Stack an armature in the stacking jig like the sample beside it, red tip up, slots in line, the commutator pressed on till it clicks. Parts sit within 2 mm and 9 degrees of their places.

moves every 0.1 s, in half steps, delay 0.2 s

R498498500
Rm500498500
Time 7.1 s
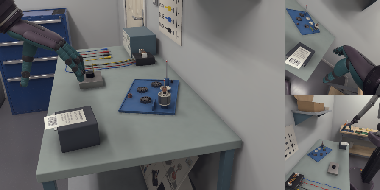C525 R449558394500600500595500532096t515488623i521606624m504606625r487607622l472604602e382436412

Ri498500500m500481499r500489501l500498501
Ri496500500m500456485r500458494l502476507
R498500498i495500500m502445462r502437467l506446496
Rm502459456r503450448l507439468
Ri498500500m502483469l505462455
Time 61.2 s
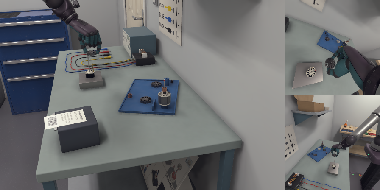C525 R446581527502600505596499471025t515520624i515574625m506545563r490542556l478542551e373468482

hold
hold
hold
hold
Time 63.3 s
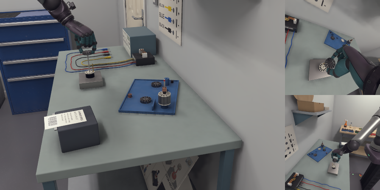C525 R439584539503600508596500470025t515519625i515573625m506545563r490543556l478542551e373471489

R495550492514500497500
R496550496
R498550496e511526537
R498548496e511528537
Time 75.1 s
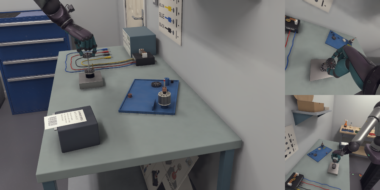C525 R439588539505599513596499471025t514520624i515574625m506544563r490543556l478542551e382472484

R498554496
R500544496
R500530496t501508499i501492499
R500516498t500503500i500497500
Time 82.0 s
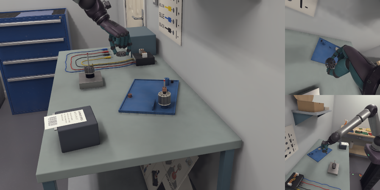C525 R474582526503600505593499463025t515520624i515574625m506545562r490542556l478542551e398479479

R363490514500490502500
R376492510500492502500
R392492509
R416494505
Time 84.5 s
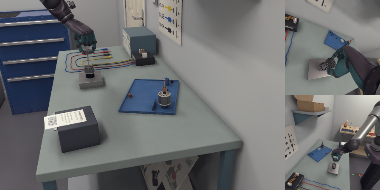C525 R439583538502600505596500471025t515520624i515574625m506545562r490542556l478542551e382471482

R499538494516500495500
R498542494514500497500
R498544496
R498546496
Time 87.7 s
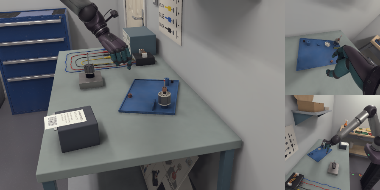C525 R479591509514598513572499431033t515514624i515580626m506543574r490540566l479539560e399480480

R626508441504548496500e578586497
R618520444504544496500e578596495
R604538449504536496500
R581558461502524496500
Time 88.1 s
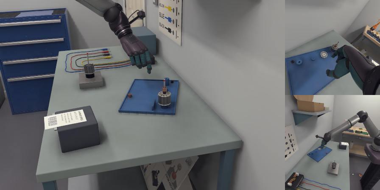C525 R502592499520597510548499412033t515514624i515580626m506543574r490540566l479539560e411492480

R556572471
R533570483
R515558491
R505538494
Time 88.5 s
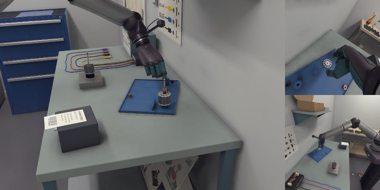C525 R515600493522597508536499407033t515514624i515580626m506543574r490540566l479539560e421507480

R502520498
R500508498
R500500498502500500500
R498498498
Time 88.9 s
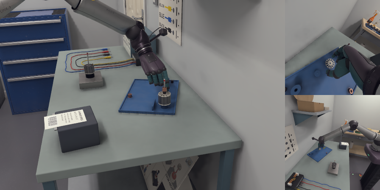C525 R517608492523597508535499406033t515514624i515580626m506543574r490540566l479539560e424513481

hold
R498500498
R497508490
R499516484
R498524480
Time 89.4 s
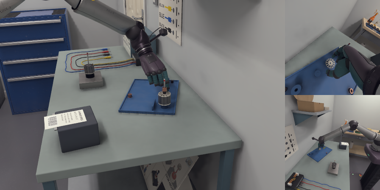C525 R517608492523597508535500406033t515514624i515580626m506543574r490540566l479539560e424513481

R499528484
R497528490
R498526494
R498518496
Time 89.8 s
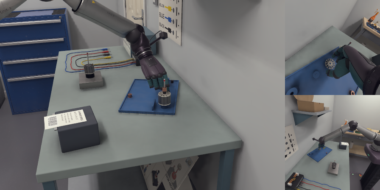C525 R517611490523597508535500406033t515514624i515580626m506543574r490540566l479539560e424514480

hold
hold
Rt500506500i500495500
Rt500510500
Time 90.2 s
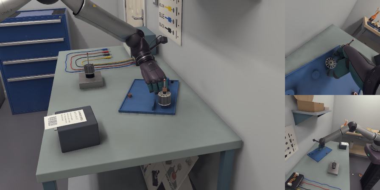C525 R517615490523597508535500406033t515514624i515580626m506543574r490540566l479539560e425516481

Rt500505500i500494500
Rt500504500i500494500
Rt501500500i501496500m500500499r500500499l500501499
Rm500500498r500500498l500501498
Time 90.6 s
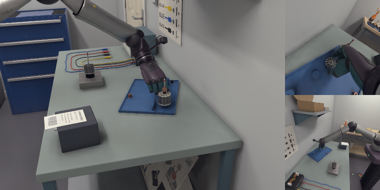C525 R517615490523597508535500406025t515520624i515576626m506543574r490540566l479539560e425516481

Ri500498499
Rt500505499i500496499m500500498r500500498l500500498
hold
hold
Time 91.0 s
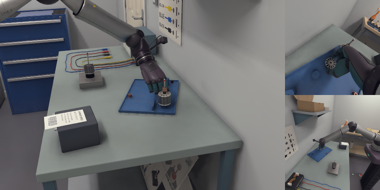C525 R517615490523597508535500406025t515518625i515574626m506543572r490540564l479540558e425516481

R500484498
R498468498
R496442500
R492420501e487454485
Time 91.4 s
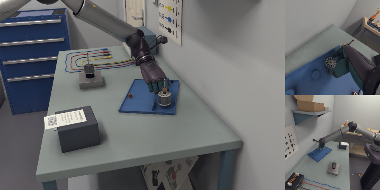C525 R517614490523597508535500406024t515520624i515574625m506543571r490540563l478539557e425516481

R482400505500492500500
R469388513500480500500
R446390523500470500500
R423400535500464500500
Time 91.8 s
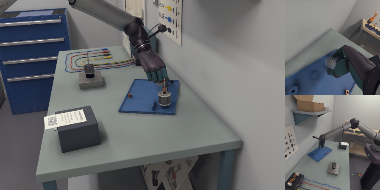C525 R516602490523597509537500407024t515520624i515574625m506543571r490540563l478539557e422509479

R401424544500460500500
R386446552500458500500
R376468557500456502500e421418489
R372482559500456502500e425430490
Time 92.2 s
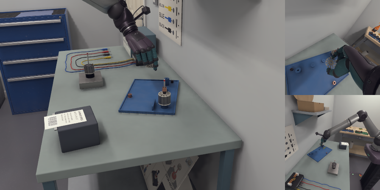C525 R504587496521597513555499416024t515520624i515574625m506543571r490540563l478539557e412491476

R370490559500456502500e429440492
R371494561500458500500e429448496
R370494559500458500500
R371494561500458500500
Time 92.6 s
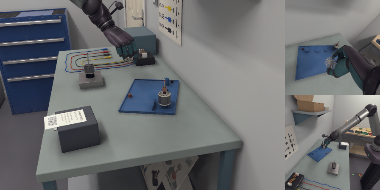C525 R486584505517597517571499430024t515520624i515574625m506543571r490540563l478539557e399478475

R370494559500456502500
R370494559500456502500
R374494557500458502500
R382494554500464500500
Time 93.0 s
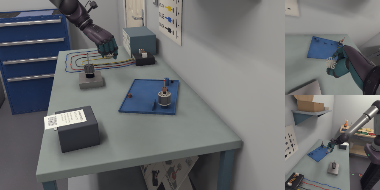C525 R465583515513597520586499449024t515520624i515574625m506543571r490540563l478539557e387471474

R396496549500474500500t499503500
R411496542
R432498530
R452498520
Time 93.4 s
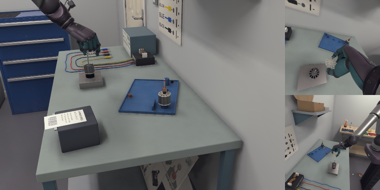C525 R444582526508597523595499469024t514519624i515574625m506543571r490540563l478539557e378466474

R473498510
hold
hold
hold
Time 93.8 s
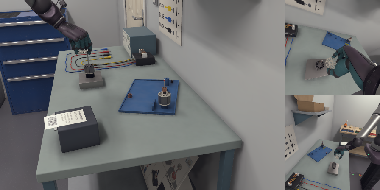C525 R436582530508597523596499470024t514519625i515574625m506543571r490540563l478539557e375466474

R501500506
R504500518502502500500
R507502530
R509504537500504500500
R509504535t501504500
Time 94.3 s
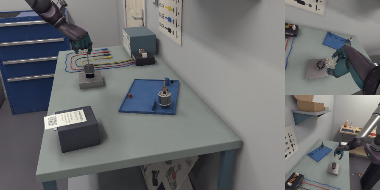C525 R437582531508597523595499470024t514519625i515574625m506543571r490540563l478539557e375466475

R508502527
R505502516502502500500
R501504506
R500506500
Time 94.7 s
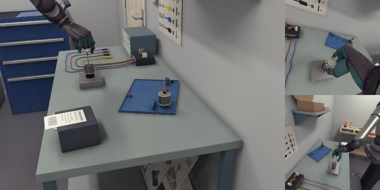C525 R438583537508597522595499469024t514519625i515574625m506543571r490540563l478539557e378468479

R500508498
R500510498500500500500
R498512498
R498516498
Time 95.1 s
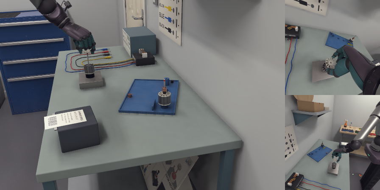C525 R439584538508597523595500468024t515519625i515574625m506543571r490540563l478539557e379469480

R498524498e517512511
R500536496e522516518
R500546496
R500552498
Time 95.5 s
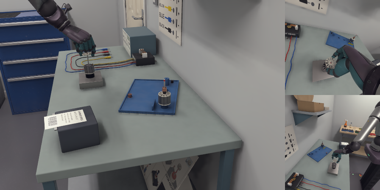C525 R438587538508597523595500468024t515519625i515574625m506543571r490540563l478539557e380470482

R498552498
R498542498
R500530498t501503500i500498500
Rt500501500i500499500
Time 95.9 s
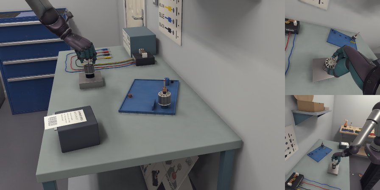C525 R439596538508597523595500468024t515519625i515574625m506543571r490540563l478539557e384474486

R500508498t500499500i500501500
Rt500497500i500503500
Rt500495500i500505500
Rt500494500i500505500m500500501r500500501l500500501
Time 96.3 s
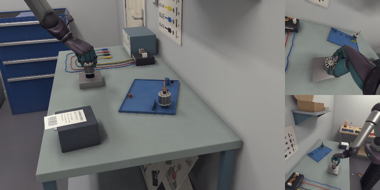C525 R439599538508597523595500468026t515518625i515575626m506543571r490540563l478539557e385476489

Rt500497500i500503500m500500502r500500502l500500502
R498498496m500500503
Rr500500502
R497494492
R495486482
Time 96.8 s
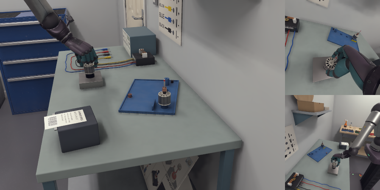C525 R439599538508597523595500468033t515513625i515580626m506543574r490540565l478539559e385476489

R493470466
R494456450
R516450447t500512500i500488500l501500501
R554460453
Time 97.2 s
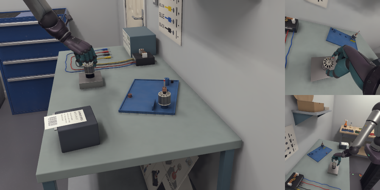C525 R438596535508597523595500468033t515513625i515580626m506543574r490540566l478539559e384474487

R596474468t500512500i500487500
R625490481502500500500t500503499i500496499
R640496490t501503499i501496499m500500498r500500498l500500498
R644500494504502498500m500501500r499500500l500499500
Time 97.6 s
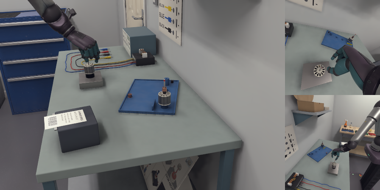C525 R447590529508597523595500468015t515526625i515567626m506543574r491540566l479539560e382471480

R646500496t500503500i500497500m500500499r500500499l500500499e578546491
R644502496506502498500t500502500m500500499r500501499l500500499e581552487
R646502496m500500498r500501498e585558483
R646502496506500498500t500502500m500500501r500500501l500500501e585564481
